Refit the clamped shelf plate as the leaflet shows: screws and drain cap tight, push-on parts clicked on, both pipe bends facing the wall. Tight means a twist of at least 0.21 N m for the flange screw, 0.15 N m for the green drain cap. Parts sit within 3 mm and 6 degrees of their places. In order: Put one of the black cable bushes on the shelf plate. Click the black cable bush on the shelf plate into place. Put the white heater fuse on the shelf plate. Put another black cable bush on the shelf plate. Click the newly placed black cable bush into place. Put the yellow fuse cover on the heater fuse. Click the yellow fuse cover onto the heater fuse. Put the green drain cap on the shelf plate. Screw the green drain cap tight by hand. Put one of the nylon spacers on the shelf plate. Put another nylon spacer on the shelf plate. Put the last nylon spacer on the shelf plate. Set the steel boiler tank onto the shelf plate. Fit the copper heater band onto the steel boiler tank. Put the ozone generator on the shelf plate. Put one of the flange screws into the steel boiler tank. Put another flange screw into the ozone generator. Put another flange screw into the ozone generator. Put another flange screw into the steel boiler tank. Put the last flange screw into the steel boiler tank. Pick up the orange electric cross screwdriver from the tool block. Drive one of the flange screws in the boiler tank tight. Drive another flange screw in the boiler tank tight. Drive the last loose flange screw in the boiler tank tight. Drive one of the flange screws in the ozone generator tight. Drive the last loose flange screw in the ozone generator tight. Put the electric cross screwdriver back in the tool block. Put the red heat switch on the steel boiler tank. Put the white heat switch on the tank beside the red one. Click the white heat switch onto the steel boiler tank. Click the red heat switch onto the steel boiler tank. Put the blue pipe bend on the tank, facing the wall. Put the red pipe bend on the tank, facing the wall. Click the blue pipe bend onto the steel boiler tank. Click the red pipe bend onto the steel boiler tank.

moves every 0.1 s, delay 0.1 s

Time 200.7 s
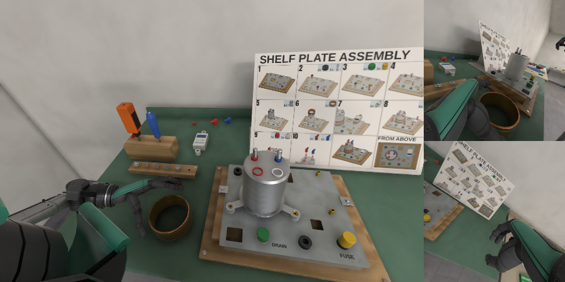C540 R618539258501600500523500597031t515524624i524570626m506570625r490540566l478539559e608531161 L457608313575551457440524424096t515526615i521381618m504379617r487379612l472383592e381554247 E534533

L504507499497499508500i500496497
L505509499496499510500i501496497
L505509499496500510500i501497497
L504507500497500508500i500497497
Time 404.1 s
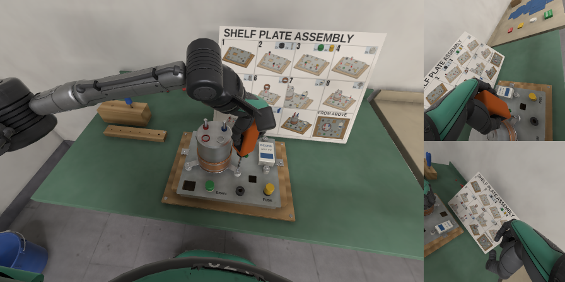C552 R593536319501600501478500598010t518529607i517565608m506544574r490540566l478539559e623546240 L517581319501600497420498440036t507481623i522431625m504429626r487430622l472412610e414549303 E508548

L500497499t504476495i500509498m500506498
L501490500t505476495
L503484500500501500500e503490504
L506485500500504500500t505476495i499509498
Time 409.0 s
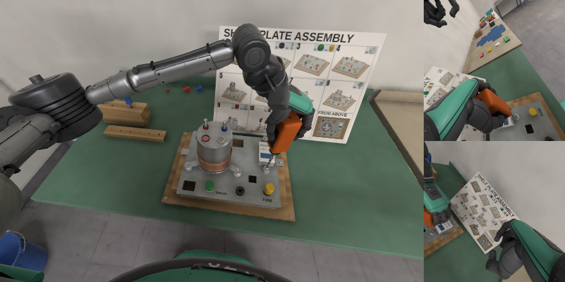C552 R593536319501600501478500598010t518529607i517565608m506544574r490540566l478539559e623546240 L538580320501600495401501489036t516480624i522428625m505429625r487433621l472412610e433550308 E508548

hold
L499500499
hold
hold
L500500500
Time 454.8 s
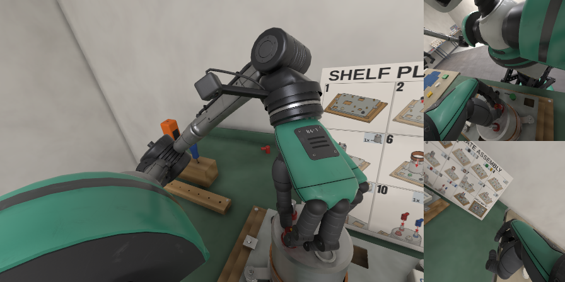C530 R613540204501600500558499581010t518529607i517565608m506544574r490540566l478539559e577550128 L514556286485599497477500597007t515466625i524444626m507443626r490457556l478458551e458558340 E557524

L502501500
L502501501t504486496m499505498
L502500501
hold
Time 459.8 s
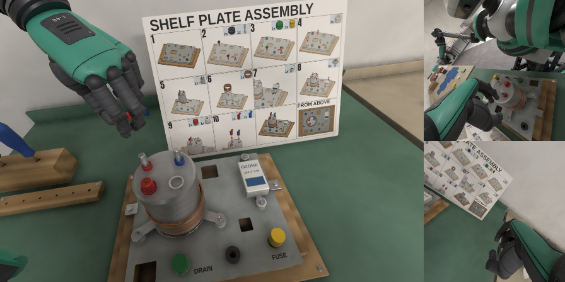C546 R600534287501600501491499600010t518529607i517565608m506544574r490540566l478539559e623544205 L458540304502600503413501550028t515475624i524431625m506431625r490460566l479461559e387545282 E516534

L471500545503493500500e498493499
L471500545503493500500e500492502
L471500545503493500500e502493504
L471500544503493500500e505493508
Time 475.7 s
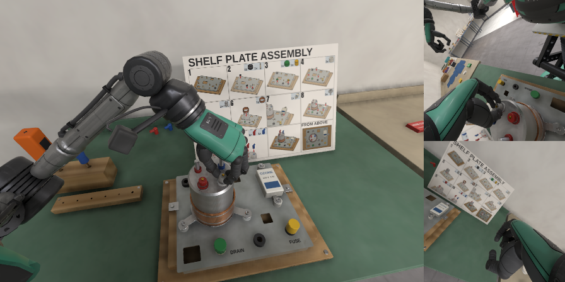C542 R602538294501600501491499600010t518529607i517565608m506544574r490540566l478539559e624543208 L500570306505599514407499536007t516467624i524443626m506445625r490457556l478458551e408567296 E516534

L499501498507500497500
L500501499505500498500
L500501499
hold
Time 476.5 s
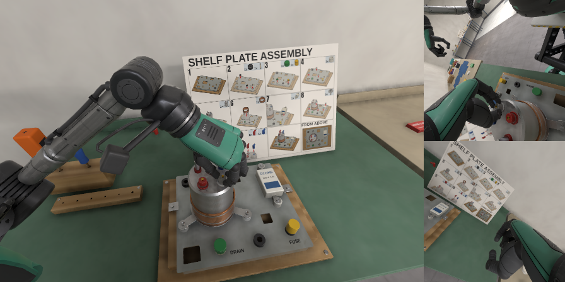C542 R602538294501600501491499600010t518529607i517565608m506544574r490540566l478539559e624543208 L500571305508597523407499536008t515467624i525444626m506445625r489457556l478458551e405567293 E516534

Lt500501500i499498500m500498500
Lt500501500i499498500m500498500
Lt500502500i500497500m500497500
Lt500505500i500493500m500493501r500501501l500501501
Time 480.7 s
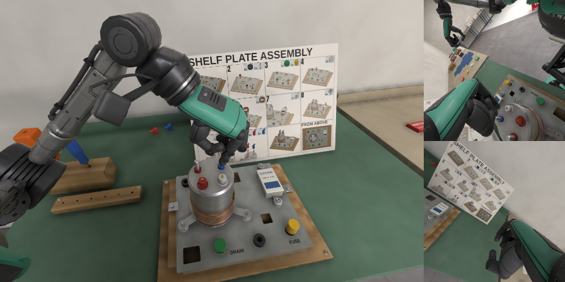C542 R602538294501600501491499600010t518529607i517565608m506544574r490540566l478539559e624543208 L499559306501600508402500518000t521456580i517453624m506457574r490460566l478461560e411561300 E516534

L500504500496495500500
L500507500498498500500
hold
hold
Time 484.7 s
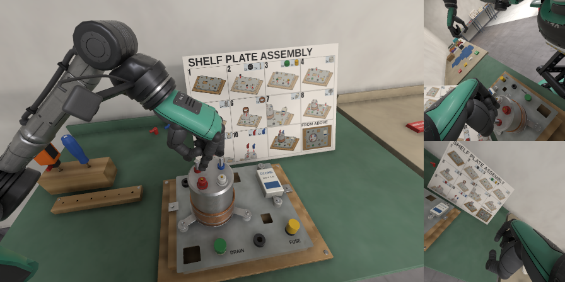C542 R602538294501600501491499600010t518529607i517565608m506544574r490540566l478539559e624543208 L490561304498600499401498511000t521456580i517452625m506457574r490460566l478461560e402561294 E516534

L498515499
L499511500
L500509500
L500508500
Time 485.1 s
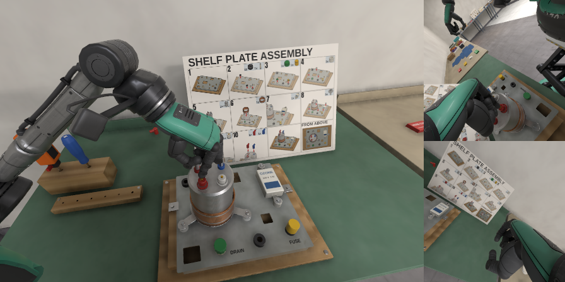C542 R602538294501600501491499600010t518529607i517565608m506544574r490540566l478539559e624543208 L489567304499600500400499510000t521456580i517452625m506457574r490460566l478461560e399563290 E516534

L500508500
L499509500
L499511500500500500500
L498514500i499496501
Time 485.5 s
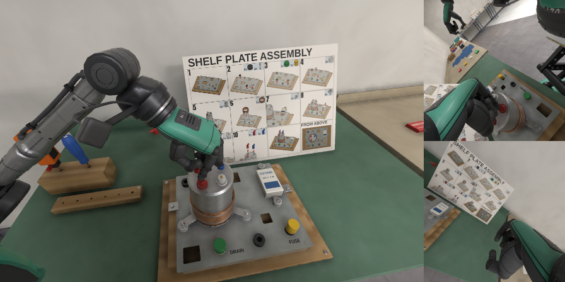C542 R602538295501600501491499600010t518529607i517565608m506544574r490540566l478539559e624543209 L489569305499600500400499510000t521456580i518456623m506457574r490460566l478461560e398563290 E516534

L498516501
L497518501
L497518501
L496518501i498493503
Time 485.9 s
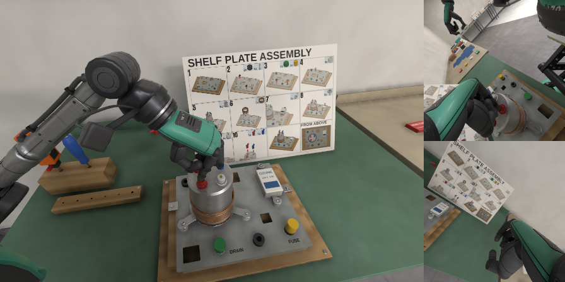C542 R602539295501600501491499600010t518529607i517565608m506544574r490540566l478539559e624544209 L490569305501600501400501510000t521457581i518458622m506457574r490460566l478461560e397564289 E516534

Li498492503
hold
L496515501i498490503
L498498501i498489504
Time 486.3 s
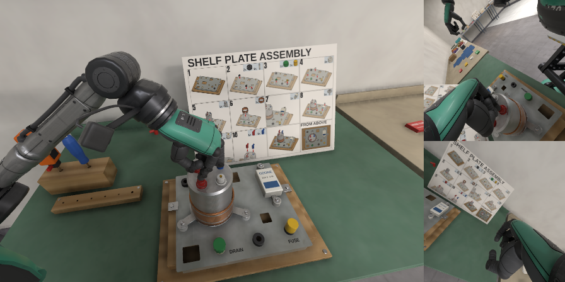C542 R602539295501600501491499600010t518529607i517565608m506544574r490540566l478539559e623543209 L490569305501600501400501510000t521456580i518458622m506457574r490460566l478461560e397564289 E516534

L500480500i498489504
L503472500i498490503
L502476499i500499500
L501487499i501504499
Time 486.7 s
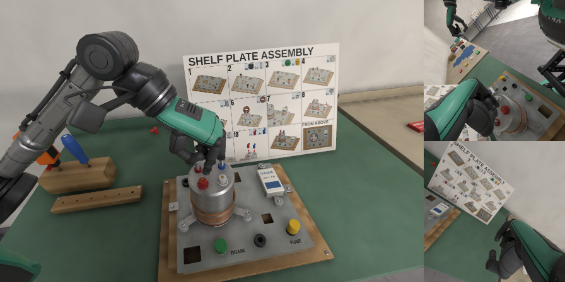C542 R602538294501600500491500600010t518529607i517565608m506544574r490540566l478539559e624543208 L491562304499600500400499510000t521456580i516447626m506457574r490460566l478461560e401562293 E516534

Li501505499
hold
Li500502499
hold
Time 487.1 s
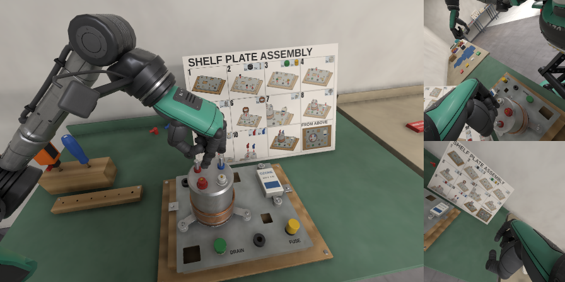C542 R602538294501600501491499600010t518529607i517565608m506544574r490540566l478539559e624543208 L491559304499600500400499510000t521456580i517451625m506457574r490460566l478461560e402561295 E516534

R500500500 Lt500500508i499492502m500500504
Lt498508529i500472505m499496521
Lt496533542i504455502m498475542l501500500
Lt495551533i506456498m500451543
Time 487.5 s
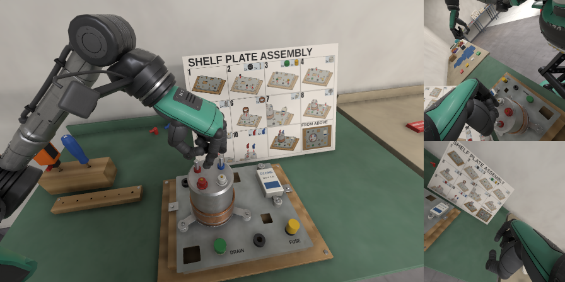C542 R602538295501600501491499600010t518529607i517565608m506544574r490540566l478539559e624543208 L491559304499600500400499510000t520456592i516441627m506457582r490460566l478461560e402561295 E516534

Lt497545514i506469495m501444526
Lt498527499m502465507
Lm501482500
Lt500504499
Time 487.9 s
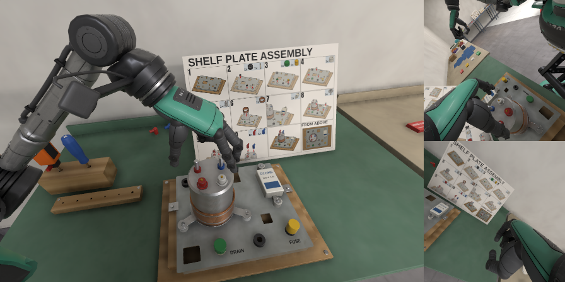C542 R602538295501600501491499600010t518529607i517565608m506544574r490540566l478539559e624543208 L491559304499600500400499510095t515508624i523396625m506400625r490460566l478461560e402561294 E516534

hold
hold
L490500501500496500500t500498501i501503501m500503500
L479500502499492500500t500492501i501509500m500509500
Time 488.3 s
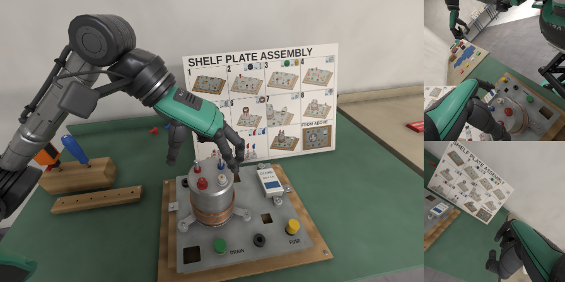C542 R602538295501600501491499600010t518529607i517565608m506544574r490540566l478539559e624543208 L491559304499600500400499510096t515512623i523396625m506394625r490460566l478461560e402561294 E516534

L467500503498488500500t500488501i500511500m500512500
L461500504498485500500t500488500i500510499m500512500
L461500504498484500500t500488500i500510500m500512500
L466500503499486500500t499487500i500513500m500512500e468481459
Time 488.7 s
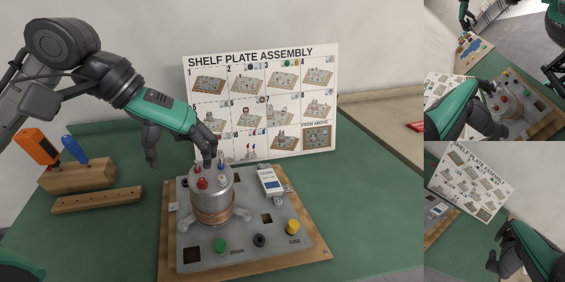C542 R602538295501600501491499600010t518529607i517565608m506544574r490540566l478539559e624543208 L478559305500600498400500493078t516500624i524408625m506406625r490460566l478461560e389556283 E516534

L468500503499488500500t500486500i500512500m500512500e486510470
L462500504498486500500t500488500i500512500m500512500e499535474
L455500506498483500500t500490500i500511500m500512500
L452500505498481500500t500492500i500505500m500505500
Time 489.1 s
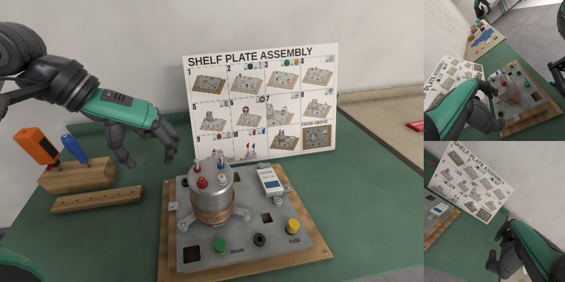C542 R602538294501600501491500600010t518529607i517565608m506544574r490540566l478539559e624543208 L464559306501600497404500474047t515484624i524423625m506421625r490460566l478461560e381559268 E516534

L452501504498481500500t500498500i500504500m500505500
L455502507498481500500t500497500e502518476
L459504511497481500500t500499500m500502500e496505475
L467506516497481500500t500493499i500504499m500503499r500499498l501499498e496502482
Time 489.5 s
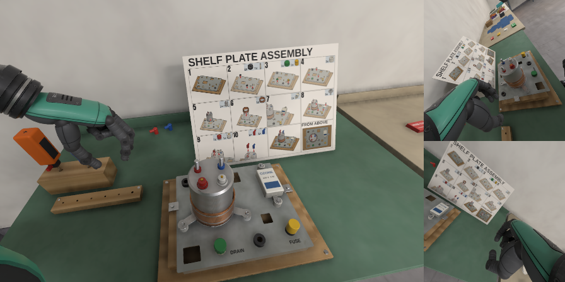C542 R602538295501600501491499600010t518529607i517565608m506544574r490540566l478539559e624543208 L445559309504600496414501449033t515478624i524430625m506429625r490460566l478461560e384573258 E516534

L475508521498482500500t500499500i500501500m500501500r500499500l501500500e499502490
L485512528499482499500i500499500
L493514534499481499500r500500501l500500501
L499517538499481499500
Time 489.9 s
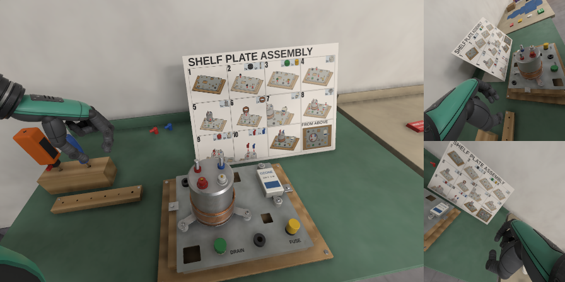C542 R602538294501600501491499600010t518529607i517565608m506544574r490540566l478539559e624543208 L434562317507600494431500428028t515475624i524432625m506431625r490460566l479461559e383573252 E516534

L503518541499481499500
L506519543499481499500e498490515
L507519543500481498500e498489516
L507519543501482498500
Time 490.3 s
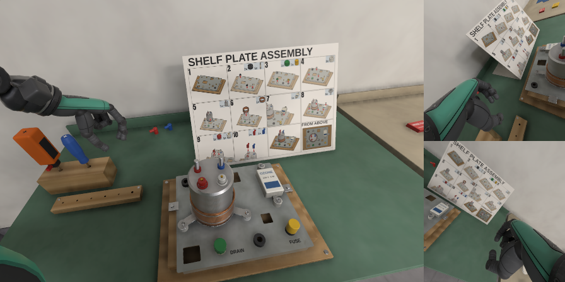C542 R602538294501600501491499600010t518529607i517565608m506544574r490540566l478539559e624543208 L434569334510599494453499412030t515476624i524431625m506431625r490460566l479461560e382569256 E516534

L507519543500482498500
L507519543500481498500
L506519542501481498500
L505519542501481498500e510495526
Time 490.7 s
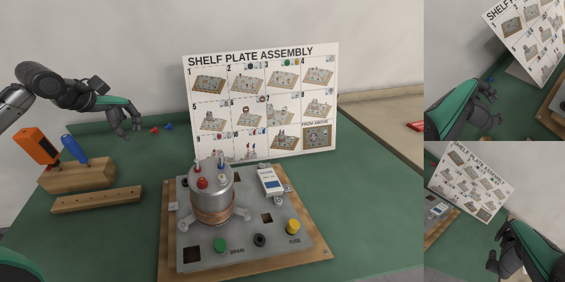C542 R602538294501600501491499600010t518529607i517565608m506544574r490540566l478539559e624543208 L437577352514599496478499402030t515476624i524431625m506431625r490460566l479461560e380559264 E516534

L505519543501480497500
L507519543501481497500
L508520543501481498500
L509519543501481499500
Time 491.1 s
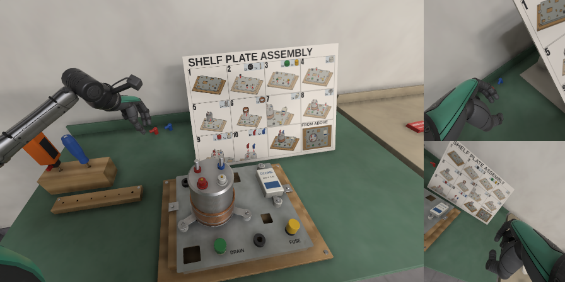C542 R602538295501600501491499600010t518529607i517565608m506544574r490540566l478539559e624543208 L438585370518598501506499400030t515476624i524431625m506431625r490460566l479461560e387562276 E516534

L509519542501481499500
L509518542502482498500
L509519542502482499500
L509519542501481499500
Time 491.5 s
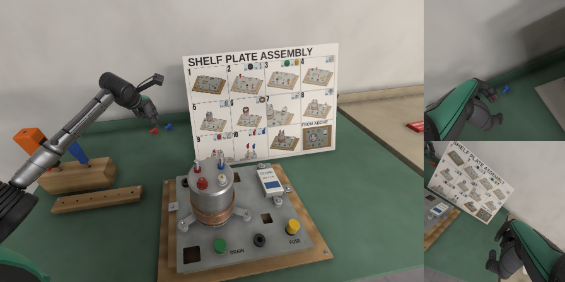C542 R602538295501600501491499600010t518529607i517565608m506544574r490540566l478539559e624543208 L440594388520598506533499406030t515476624i524431625m506431625r490460566l479461560e402570288 E516534

L509518541501482499500
L509516536502484499500
L508515528502486499500
L505514517502492500500
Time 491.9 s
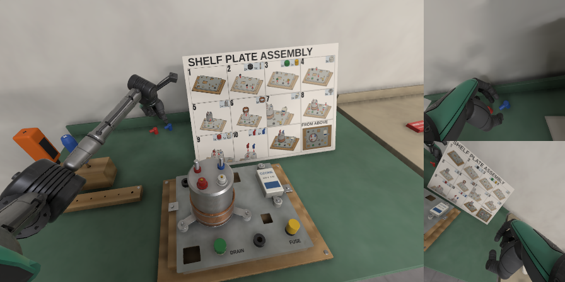C542 R602538294501600501491500600010t518529607i517565608m506544574r490540566l478539559e624543208 L442602405520597512556499417030t515476624i524431625m506431625r490460566l479461560e418570299 E516534

L503513508
hold
L502502500
hold
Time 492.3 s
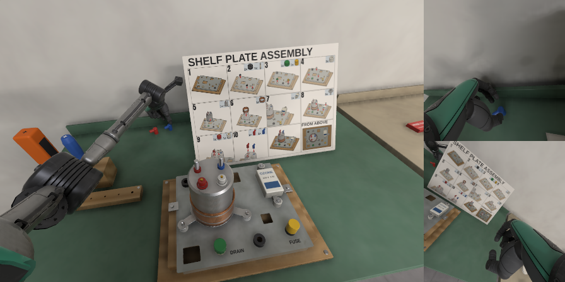C542 R602538295501600501491499600010t518529607i517565608m506544574r490540566l478539559e624543208 L443607410519597515562500421030t515476624i524431625m506431625r490460566l479461560e424570301 E516534

hold
hold
L500501500
L500511501
L500521501499499500500
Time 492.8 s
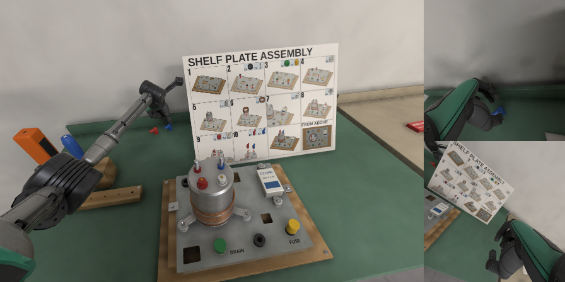C542 R602538295501600501491499600010t518529607i517565608m506544574r490540566l478539559e624543208 L443607410519597515562500421030t515476624i524431625m506431625r490460566l479461560e424570301 E516534

L500523500
L500518500
L500510500
L500503499
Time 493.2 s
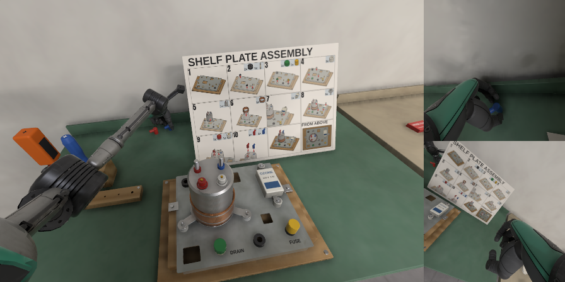C542 R602538295501600501491500600010t518529607i517565608m506544574r490540566l478539559e624543208 L443616410519597514562499422030t515476624i524431625m506431625r490460566l479461560e427572301 E516534

hold
Lt500497500i500502500m500503500
Lt500495500i500504500m500505500
Lt500495500i500504500m500505500
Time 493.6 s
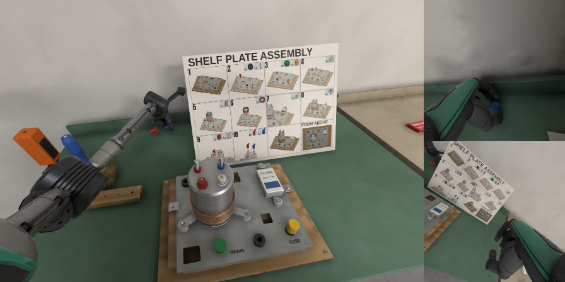C542 R602538295501600501491499600010t518529607i517565608m506544574r490540566l478539559e624543208 L443617410519597514563499422029t515475624i524431625m506432625r490460566l479461560e427572301 E516534

Lt500495500i500505500m500505500
Lt500496500i500505500m500505500
Lt500496500i500505500m500505500
Lt500496500i500505500m500505500
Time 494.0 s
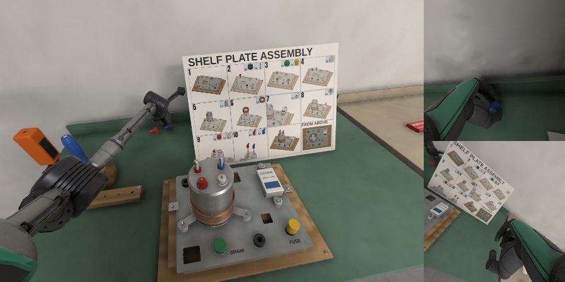C542 R602538295501600501491500600010t518529607i517565608m506544574r490540566l478539559e624543208 L443617410519597514563499422016t515469624i524437625m506438625r490460566l479461560e427572301 E516534

Lt500498500i500505500m500505500
Li500501500m500501500
Lt500493498i499501499m500502498r500500499l500500499
Lt501488496i499503498m500503497r500500497l500500497
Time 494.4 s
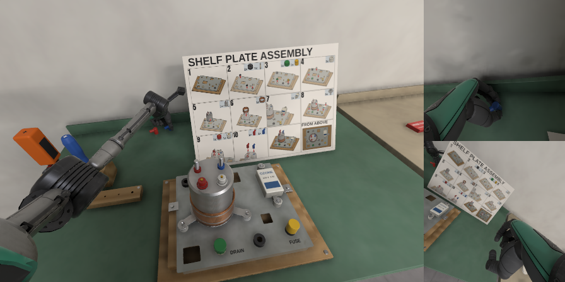C542 R602538295501600501491499600010t518529607i517565608m506544574r490540566l478539559e624543208 L443617410519597514563499422012t515469625i524441626m506442626r490460566l479461560e427572301 E516534

Li499504498m500505497l501500497
L500500500i499505498r500500497
Lr500500497l501499497
hold
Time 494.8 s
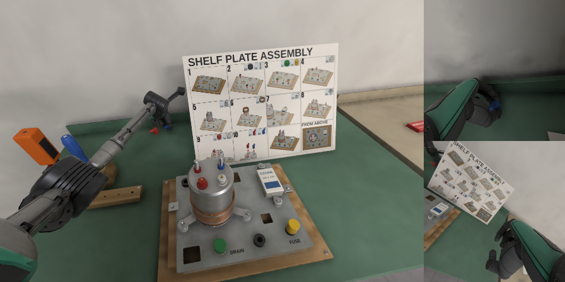C542 R602538295501600501491500600010t518529607i517565608m506544574r490540566l478539559e624543208 L443617410519597514563499422010t516466624i524440625m506441625r490460563l479461557e427572301 E516534

Lr500500497l500500498
Lr500500497l500500498
hold
Lr500499497l500499498
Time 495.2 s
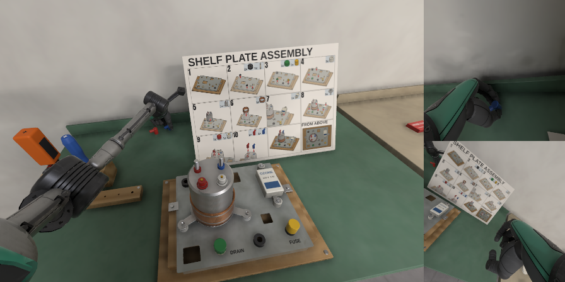C542 R602538295501600501491500600010t518529607i517565608m506544574r490540566l478539559e624543208 L443617410519597514563499422010t516466624i523440625m506441625r490460560l479460554e427572301 E516534

L500498500
L499488499
L496478495500502500500r499499499l500499499
L488476483500508500500e468501487
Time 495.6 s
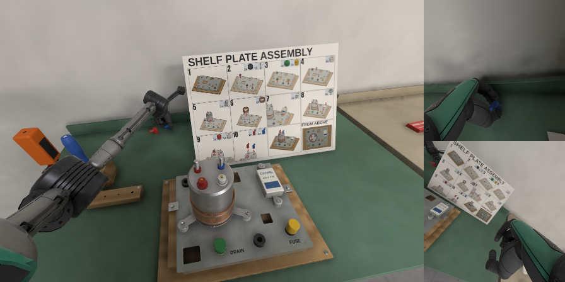C542 R602538295501600501491500600010t518529607i517565608m506544574r490540566l478539559e624543208 L443615410519597514563499422010t516466624i523440625m506441625r490459557l478459552e426572301 E516534

L479480470500514500500
L473482462500518500500t500491497r500498499
L472482459500520499500
L472482458500520499500
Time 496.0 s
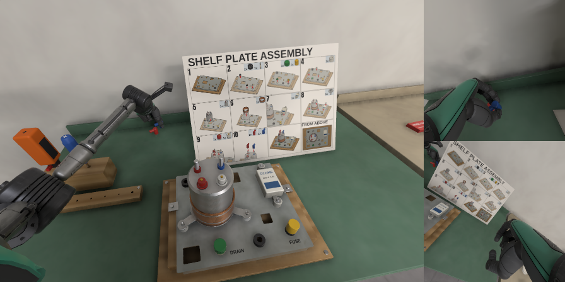C542 R602538295501600501491500600010t518529607i517565608m506544574r490540566l478539559e624543208 L436606399520597512548501412010t516466624i523440625m506441625r490458556l478458551e409573292 E516534

L473481458499520500500
L472481459499520500500
L472482459499520499500
L476482461499519499500
